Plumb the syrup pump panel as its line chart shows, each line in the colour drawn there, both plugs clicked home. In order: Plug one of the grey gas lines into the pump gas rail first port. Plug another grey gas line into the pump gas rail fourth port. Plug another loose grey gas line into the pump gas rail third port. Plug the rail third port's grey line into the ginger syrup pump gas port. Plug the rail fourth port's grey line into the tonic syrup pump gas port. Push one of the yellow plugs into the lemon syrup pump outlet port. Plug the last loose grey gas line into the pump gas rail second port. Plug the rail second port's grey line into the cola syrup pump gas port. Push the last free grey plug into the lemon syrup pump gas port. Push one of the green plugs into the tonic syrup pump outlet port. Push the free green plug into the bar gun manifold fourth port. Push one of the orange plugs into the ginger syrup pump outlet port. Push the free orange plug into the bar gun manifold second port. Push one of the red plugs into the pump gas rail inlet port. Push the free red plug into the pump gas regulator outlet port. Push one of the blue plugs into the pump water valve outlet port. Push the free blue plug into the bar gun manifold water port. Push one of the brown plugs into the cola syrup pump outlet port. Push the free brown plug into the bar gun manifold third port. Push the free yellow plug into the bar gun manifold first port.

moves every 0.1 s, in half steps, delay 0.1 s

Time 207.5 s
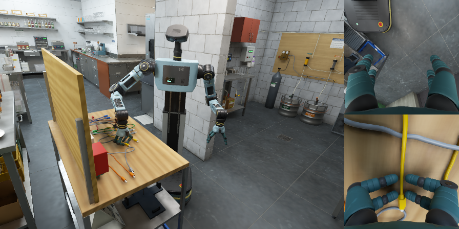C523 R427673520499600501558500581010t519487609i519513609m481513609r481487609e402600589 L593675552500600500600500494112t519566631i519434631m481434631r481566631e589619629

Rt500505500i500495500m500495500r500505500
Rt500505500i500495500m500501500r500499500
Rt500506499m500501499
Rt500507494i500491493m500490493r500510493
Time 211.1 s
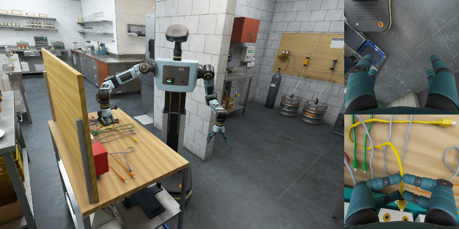C523 R399641523500600500576500435000t519493609i519509609m481509608r481491609e390586599 L592675552500600500600500494112t519566631i519434631m481434631r481566631e589619629

R443518472500534500500
R452518470
R467514476
R478508482
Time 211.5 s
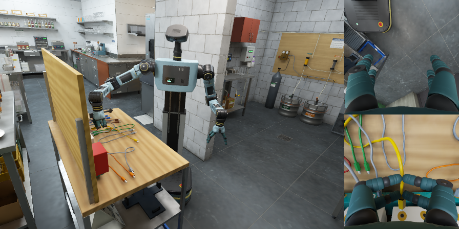C523 R390645519501600501562500421000t519493609i519509609m481508608r481491609e392589595 L592675552500600500600500494112t519566631i519434631m481434631r481566631e589619629

hold
hold
hold
hold
R498498500500500502500
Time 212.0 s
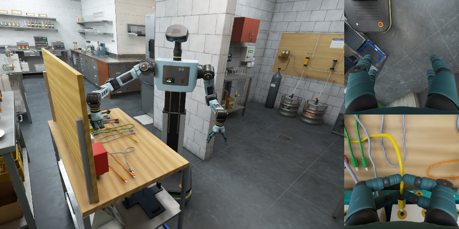C523 R388646517501600501562500421000t519493609i519509609m481508608r481491609e393589593 L592675552500600500600500494112t519566631i519434631m481434631r481566631e589619629

R495498497498500501500
R493498494
R491498494498500501500
R492496492
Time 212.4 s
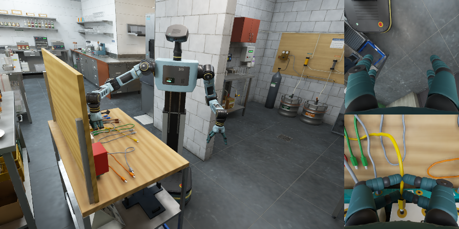C523 R387646516500600500562500422000t519493609i519509609m481508608r481491609e393589593 L592675552500600500600500494112t519566631i519434631m481434631r481566631e589619629

R492498492
R491500494
R491504494
R489502493
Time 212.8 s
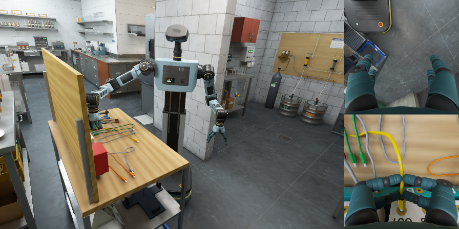C523 R385646514500600499562500422000t519493609i519509609m481508608r481491609e394590591 L592675552500600500600500494112t519566631i519434631m481434631r481566631e589619629

R489502493
R489500493
R489498493
R486498490
